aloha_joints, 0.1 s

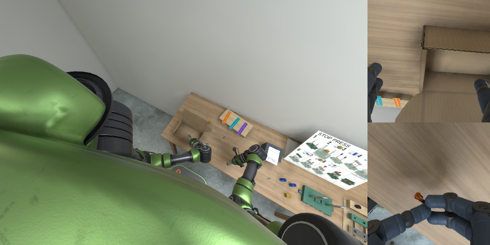R joints 8 -4 84 24 -113 38, 371 -224 44, 0 0 -100, 73 -69 0, 0, tips 0 -6 128, 12 4 130, -12 4 129. L joints -51 -12 96 -48 -101 -32, 380 70 98, 50 2 -87, 2 100 4, 126, tips 0 75 145, 12 -74 147, -12 -74 146. Torso joints 796. Base. Camera 87 29 981, 38 21 -90, 48 -88 0
[-0.884, -0.216, 1.678, -0.829, -1.760, -0.559, 1.00, 0.000, 0.075, 0.145, 0.012, -0.074, 0.147, -0.012, -0.074, 0.146, 0.148, -0.064, 1.469, 0.411, -1.974, 0.663, 0.00, 0.000, -0.006, 0.128, 0.012, 0.004, 0.130, -0.012, 0.004, 0.129, 0.796, 0.000, 0.000, 0.000]

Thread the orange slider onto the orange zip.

[-0.885, -0.216, 1.679, -0.829, -1.760, -0.558, 1.00, 0.000, 0.075, 0.145, 0.012, -0.074, 0.147, -0.012, -0.074, 0.146, 0.128, -0.091, 1.511, 0.449, -1.896, 0.746, 0.00, 0.000, -0.004, 0.127, 0.012, 0.001, 0.129, -0.012, 0.004, 0.129, 0.796, 0.000, 0.000, 0.000]
